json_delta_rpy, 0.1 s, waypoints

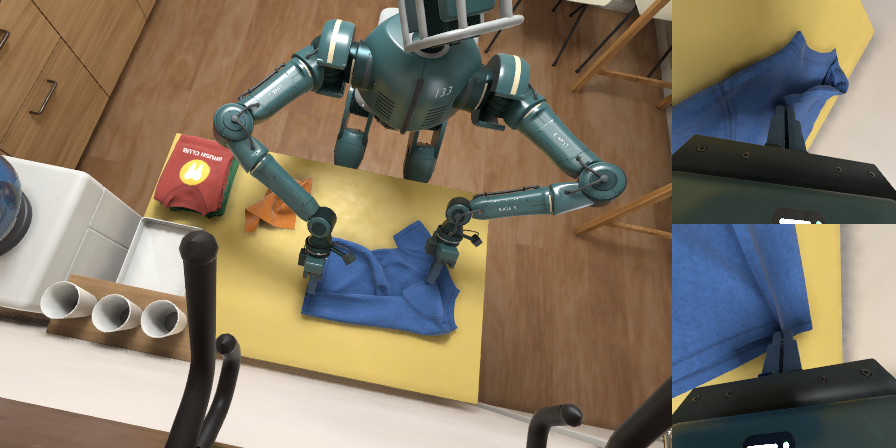R 589 -151 787, 65 3 -76, 76 -2 65, 2. L 494 164 790, 70 -4 -71, 71 4 70, 2. Base. Camera 750 -115 1796, -33 -1 -94, -20 98 6

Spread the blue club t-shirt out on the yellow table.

{"right": {"position": {"x": 0.2, "y": -0.1, "z": 0.3}, "rotation": {"roll": 0.2, "pitch": 1.5, "yaw": 0.0}, "grip": 0.08}, "left": {"position": {"x": 0.1, "y": 0.0, "z": 0.2}, "rotation": {"roll": 0.0, "pitch": -0.1, "yaw": 0.0}, "grip": 0.11}, "base": {"forward": 0.1, "left": 0.1, "turn_left": 0.0}}
